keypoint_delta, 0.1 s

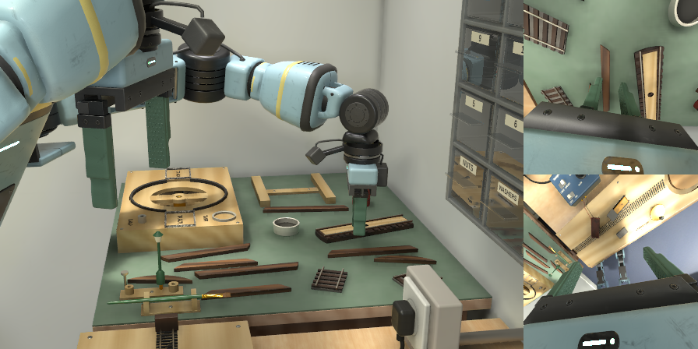R -122 197 606, 0 100 0, -25 0 -97, 110. L 172 462 1119, -1 100 -1, 8 1 100, 30. Base. Camera 1316, 0 31 95, 100 0 0

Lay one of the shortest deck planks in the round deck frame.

R500501500 L543505476501500496499500505
